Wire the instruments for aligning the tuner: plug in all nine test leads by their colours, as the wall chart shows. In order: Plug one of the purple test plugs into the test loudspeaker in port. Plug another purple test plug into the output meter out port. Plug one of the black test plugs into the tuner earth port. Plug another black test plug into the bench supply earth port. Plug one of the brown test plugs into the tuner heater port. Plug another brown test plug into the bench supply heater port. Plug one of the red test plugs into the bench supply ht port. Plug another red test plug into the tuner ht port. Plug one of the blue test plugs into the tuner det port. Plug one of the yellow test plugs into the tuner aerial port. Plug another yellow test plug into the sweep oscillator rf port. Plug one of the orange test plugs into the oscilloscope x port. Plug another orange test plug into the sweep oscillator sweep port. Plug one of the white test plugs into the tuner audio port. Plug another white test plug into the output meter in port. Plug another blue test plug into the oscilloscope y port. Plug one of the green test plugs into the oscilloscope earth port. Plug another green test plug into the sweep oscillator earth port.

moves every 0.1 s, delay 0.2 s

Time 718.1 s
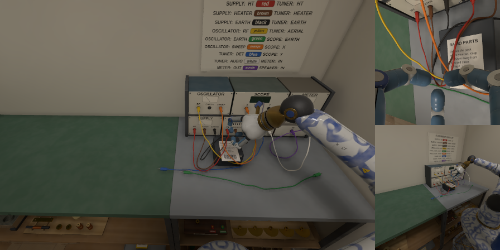C539 R542613368455579543561562450019t500483633i515509633m485509632e617588283 E501539

R438506491499486500500
R438505492499486500500
R438505492499487500500
R441511492499486499500e469499539
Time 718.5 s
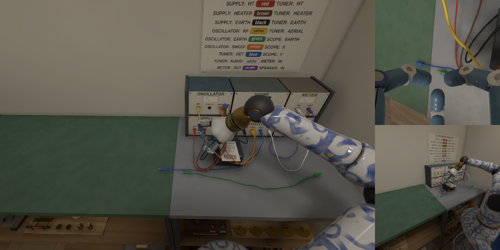C539 R515615364449580531571559462019t500483633i515509633m485509632e607584298 E501539

R445519493498485499500e469507540
R457531495498485500500
R473542497499486500500
R487550498499487500500
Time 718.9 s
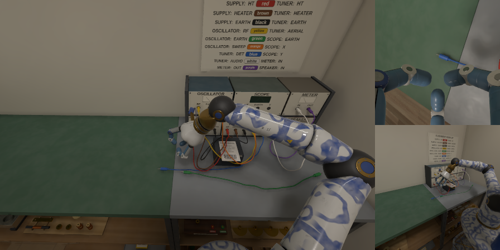C539 R490622361446582518579557476019t500483633i515509633m485509632e594585314 E501539

R495552500499488499500
R499546501500491499500
R500535500500493500500
R501522500500496500500
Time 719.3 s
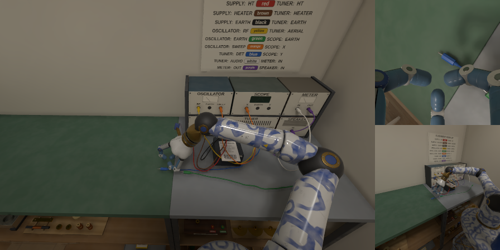C539 R485643360444583506582556491019t500483633i515509633m485509632e593598322 E501539

hold
R500501500
R500499500500500500500
hold
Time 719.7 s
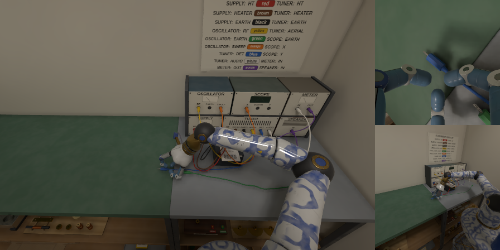C539 R485651360444583503583556495019t500483633i515509633m485509632e593601323 E501539

hold
R497503503500499500500
R492509507500497499500
R492513508
R495514504500499500500
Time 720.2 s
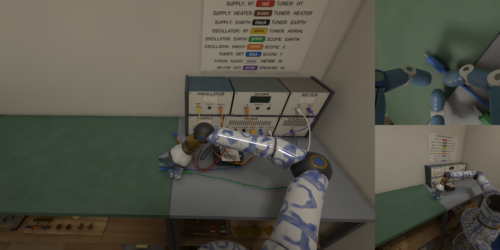C539 R483653361444583501583556497019t500483633i515509633m485509632e591602325 E501539

R499510501
hold
Rt500505500i496499501m504499501
Ri496499501
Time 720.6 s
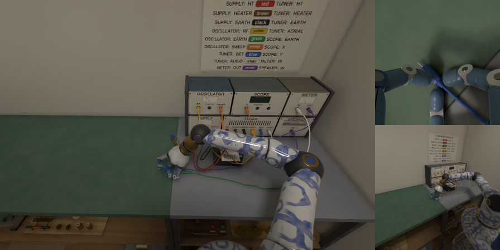C539 R482656363444583501583556498017t500483633i515507632m485507632e590604326 E501539

R499504500t500499500
Rt500498500i495498500m505498500e501507501
Ri495498500m505498500
hold
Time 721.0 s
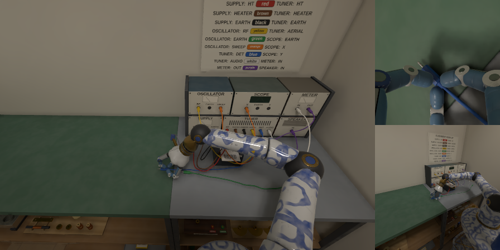C539 R482656363444583501583556498012t500484632i511505633m488505633e590605326 E501539

Ri498501499m502501499
Rt500503499i496499497m504500497
Rt500504498i494499496m505499496
hold
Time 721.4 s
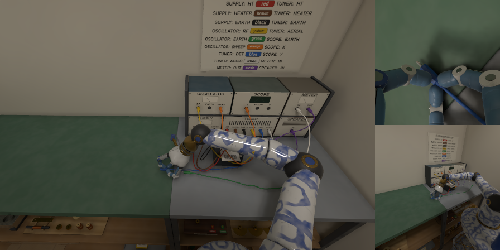C539 R482656363445583501583555498010t500483632i510504633m490504633e590605326 E501539

hold
R504489496500501500500t500502500
R511473491500503500500i494498496
R521460482500506501500t500502500i495498497m506498497
R530456475500508501500i494498496
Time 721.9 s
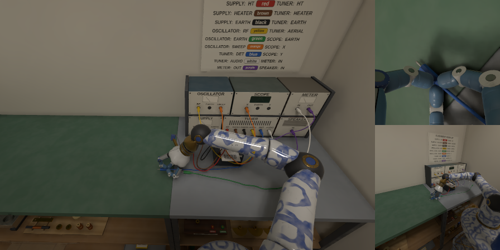C539 R484653361445583502583555497006t500486631i509504632m491504632e592602323 E501539

R537458470500510501500t500503499i493497496m507497496
R542462468500511500500t500503499i492497495m508497495
R546465471500511500500t500504498i491496494m509496494e535490448
R550468476500512501500t500504498i490496493m510496493e532499446
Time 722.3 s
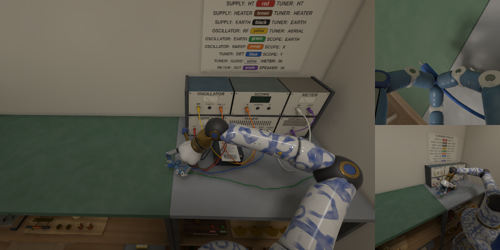C539 R497635351444582511581557486005t500488631i509503633m491503632e606591305 E501539

R555471483499514501500t500504498i489495492m511496493e529503444
R558474489499514500500t500503499i488496492m512496492
R559477495500515500500t500504499
R560478498500516501500t500504498i486495490m513495491
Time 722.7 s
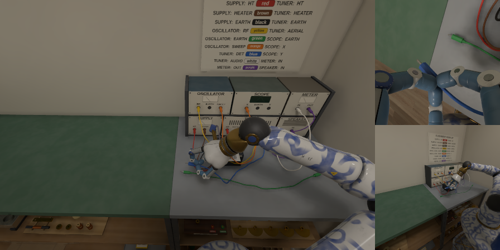C539 R520621342447582523576558471002t500491629i508502632m491502632e619592281 E501539

R561479500500516501500t500505498m514495490
R562480501500516500500t500505497i485494489m515494489
R562481503500517500500t500506497i484494488m516494488
R562482506501517500500t500507496i483493487
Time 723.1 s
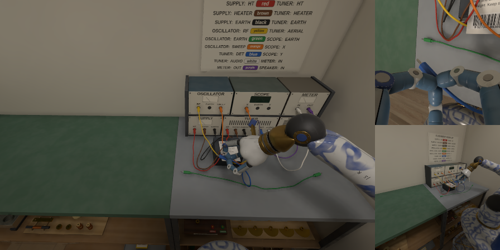C539 R546612341452580535566560454001t500491630i508502633m492502633e624595260 E501539

R562485511501518500500i482493486m517493487
R561487516501519500500t500508495i482492485m518493485
R560490520501520500500t500509494i481492484m519492484
R559492523501521501500i480492483
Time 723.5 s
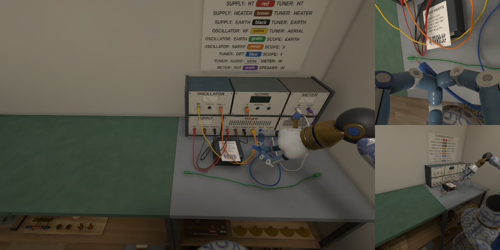C539 R573605345462579548552561440001t500491630i508502634m492502633e623595250 E501539

R557493526501521501500t500510493i479491482m520491482e498493502
R554495530502521500500i479491481m521491482e498491508
R542500537502520499500i478490480m521491481e497489515
R528504543501519500500t500511492m522490480
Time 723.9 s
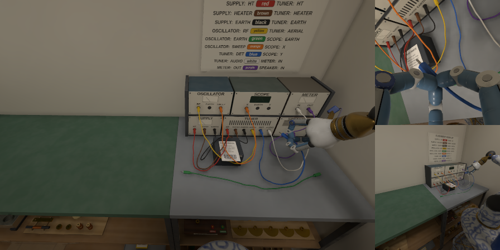C539 R598602356476578557530562428001t500492630i508502634m492502633e623592251 E501539

R512508546501516500500t500512492i477490479
R499511545502512499500t500512491i477490478m523490478
R490513543502509499500
R487513542501508500500t500512491i476489478
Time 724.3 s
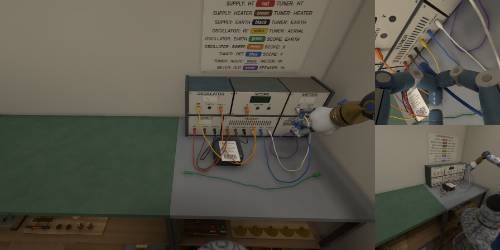C539 R608604374490578562512563423000t500492630i508502634m492502634e620587263 E501539

R486513542501508500500
R486513541502507499500e491497534
R487511535502506499500e491499530
R490508527501505500500e492499524
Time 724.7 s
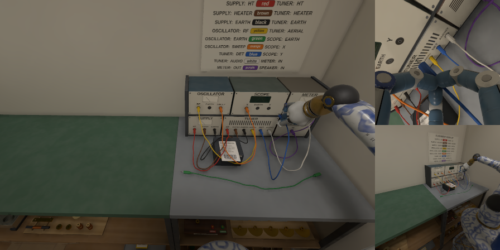C539 R603610392497577563503563423000t500492630i508502634m492502634e617584278 E501539

R494504515
R498502506
Ri476489477
R500500500501501500500
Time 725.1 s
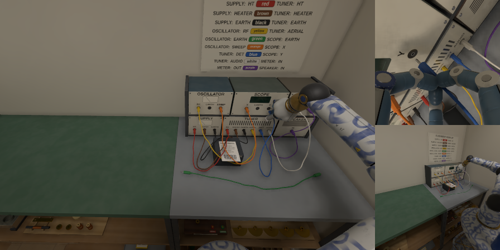C539 R599613402500577564499564423000t500492631i508502634m492502634e614584284 E501539

hold
hold
hold
R501498500500501499500
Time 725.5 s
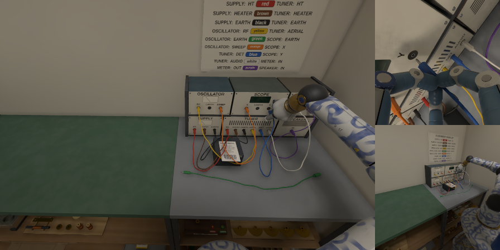C539 R599613402501576565498565424000t500492630i508502634m492502634e615584284 E501539

R502497500500502499500
R501498501
R500499502
R500499504
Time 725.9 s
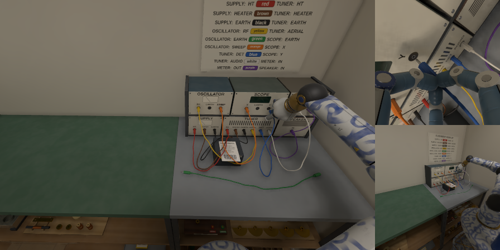C539 R600613402503576565497565424000t500492630i508502634m492502634e614583284 E501539

R500499505
R500500507
R500500508
R500500508
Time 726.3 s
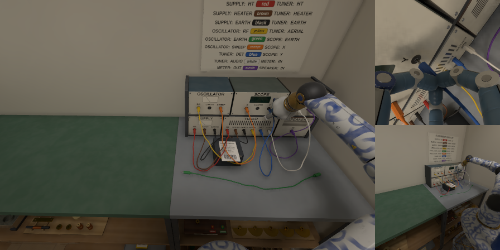C539 R600612404503576565498565424000t500492630i508502634m492502634e613584287 E501539

R500500510
R500500510
R500500512m524488478
R500501510
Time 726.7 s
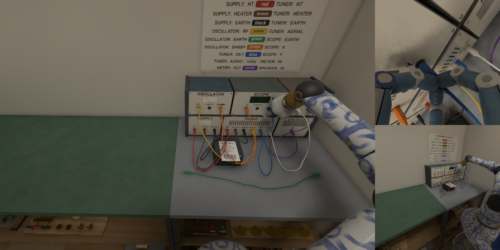C539 R600612407503576564497565424000t500493630i508503634m492503634e612584290 E501539

Rt500511491
R500501503
R500501500
R500501500
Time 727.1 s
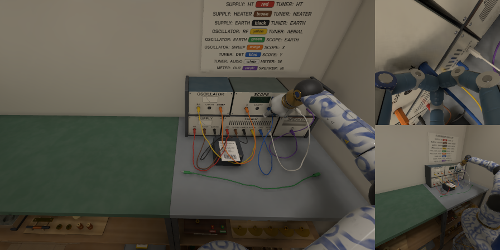C539 R600612408503576564497565424000t500493630i508503634m492503634e612584290 E501539

Rm524488477
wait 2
Rt500510492i478489479m522489480
Rt500502497i489495489m511495489
Rt500493501i502503496m498503496
Rt500490502i507506498m493506498
R500500500i508507499m493507499
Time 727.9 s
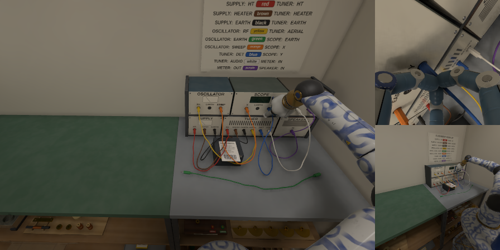C539 R600612407503576565497565424000t500492630i508502634m492503634e612584289 E501539

Rt500492503m494505501
Rt500497501i502502501m498502501
Rt500500501i500500501m500500501
Rt500501500
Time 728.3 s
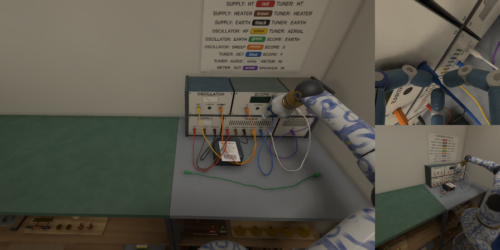C539 R600612407503576565497565424019t500482633i515509632m485509632e612584289 E501539

hold
R500495494500501500500
R499487485499503500500
R499484471499507501500
R499487455499513501500e501480462
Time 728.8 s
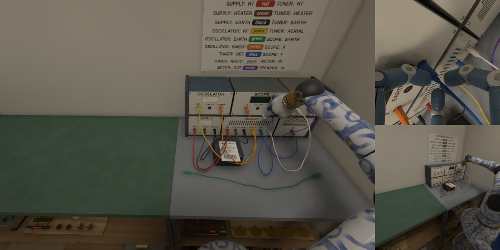C539 R600610404504576564496565424019t500483633i515509633m486509633e612582286 E501539

R507493445498518501500
R517500445497520502500
R529507452497520502500
R540514459497520502500
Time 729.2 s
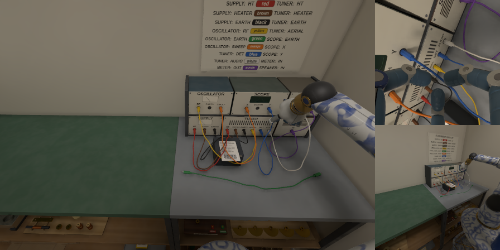C539 R604606383518577561476563426018t500483633i515509633m486509633e612573268 E501539

R545517463497519502500e502501472
R546519466497518501500
R543524469497518501500
R537531473497519501500
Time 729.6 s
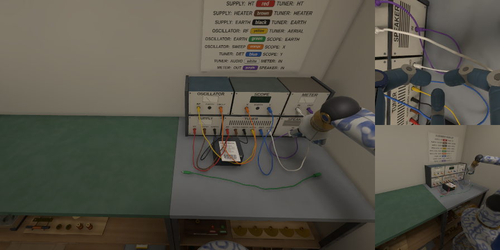C539 R622613366532580551455560434018t500483633i515509633m486509633e612572254 E501539

R528539480498519501500
R517546488498518501500e504505507
R508549495498516501500e506508516
R502550499498515501500e506509523
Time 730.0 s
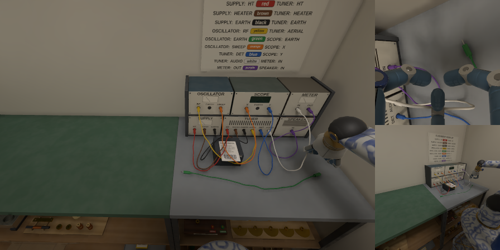C539 R635630357543582538437557447018t500483633i515509633m486509633e613573252 E501539

R499545500498513500500e506509523
R499535500498510500500e505509520
R499521500499506500500
R499509500
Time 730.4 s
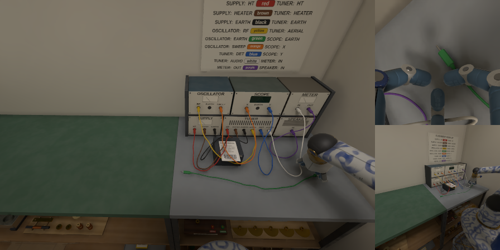C539 R636649356548583527427555459018t500483633i515509633m485508633e616577261 E501539

R499502500500501500500
hold
hold
hold
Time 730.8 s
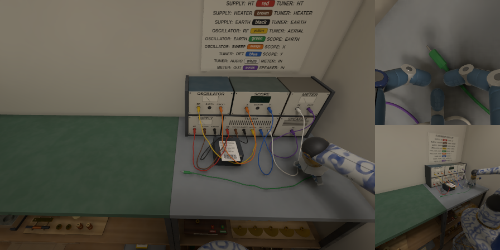C539 R636651356549583526426555461018t500483633i515509633m485508633e616578262 E501539

R507505498
R513511497
R511513497500499500500m499500500
R505512499
Rm499500500
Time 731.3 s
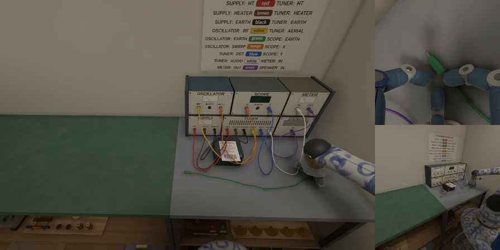C539 R639655355549583525426555461018t500483633i515509633m485509633e617580261 E501539

R501504500m500501500
Rt500505500i496499501m504499501
hold
Rt500500499m504499501
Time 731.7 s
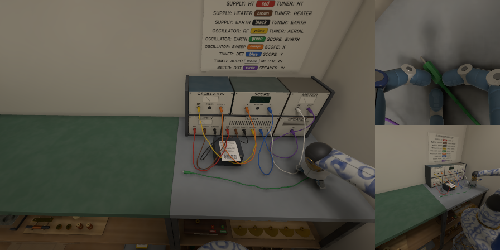C539 R640656355549583526427555460017t500483633i515507632m485507632e618581261 E501539

R500504500t500499500i499501500m505499500
Rm505498500
Rm505499500
Rm505499500
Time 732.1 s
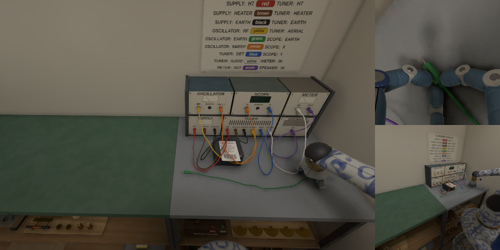C539 R640656355549583526427555460012t500484632i513505633m489504633e618580262 E501539

Ri498501499m502500499
Rt500503499i495499498m504499497
Ri494499497m505498496
Rt500504498
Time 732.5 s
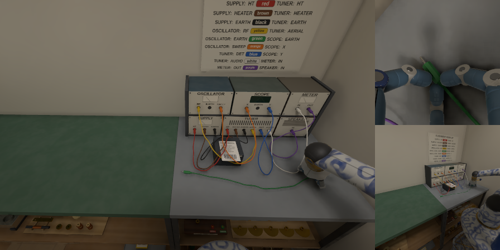C539 R640656355549583526427555460010t500483632i513505633m492503633e618580262 E501539

hold
Rt500503499
hold
hold
R499488499500499500500i494499497
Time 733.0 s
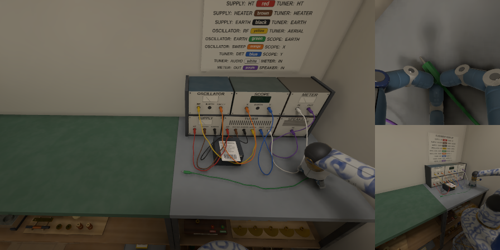C539 R640656355549583526427555460008t500486630i513505632m492503633e618580262 E501539

R497471496501497500500e494488487
R493454492501495500500t500502500i495498497m506498496e490482478
R489445489501492500500i494498497e486478472
R485441487501489499500t500503499i493497496m507497495e484480469
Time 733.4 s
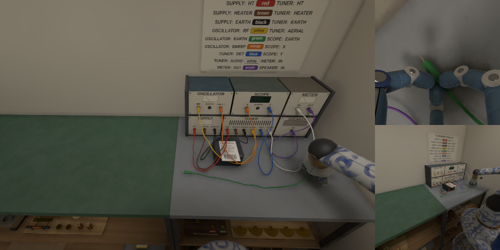C539 R638645353548583528428556458006t500487631i511505632m493502632e615576256 E501539

R481441488501487499500i492497496m508497495e485485469
R473446496501483499500t500503498i491496495m509496494e490491476
R464452505502479499500t500503498m510496493e495497486
R458460515502476499500t500504499i490496494m511497493
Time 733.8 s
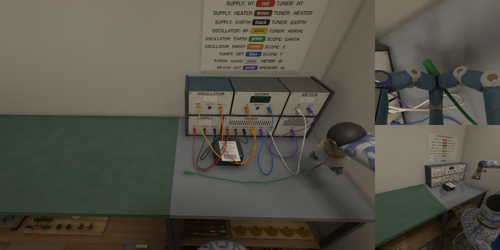C539 R629620349543582539439558445003t500489630i510504632m493501632e609569244 E501539

R453467522502475499500t500504498i490496493m512496492
R451472526503474499500t500505498i489496493m513496491
R451474528503473500500t500506497i487495492m514495490
R454479532503474500500t500506496i487495491m515495489
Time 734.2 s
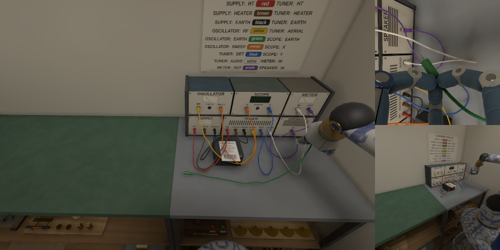C539 R609605358527579555464561430002t500490630i510503632m493501633e609569245 E501539

R458485536503476499500t500507496i486494490m516494488
R468496539502480499500t500508495i485494489m517493487
R479507542502485500500i484493488m517493486
R489515542502489500500t500509494i483493487m518493485e507515538
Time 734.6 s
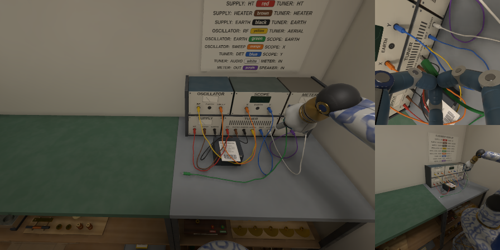C539 R591599373507577563490563423002t500490631i509503633m493501633e612571260 E501539

R495519540502492500500t500510493i483492486m519492484e505516535
R498521539502494500500i482492485m520492483e503516534
R498521538502495500500t500511492i481492484m520491482
R499519533501495500500m521491482
